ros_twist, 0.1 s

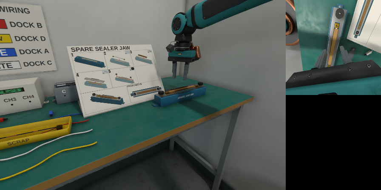R 636 -47 121, 0 0 -100, 95 30 0, 42. Camera 230 461 278, 76 -54 -37, -58 -81 -1

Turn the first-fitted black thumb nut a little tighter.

twist: {linear: {x: -0.010, y: -0.128, z: -0.005}, angular: {x: 0.01, y: 0.09, z: 1.81}}
gripper: {position: 0.042}
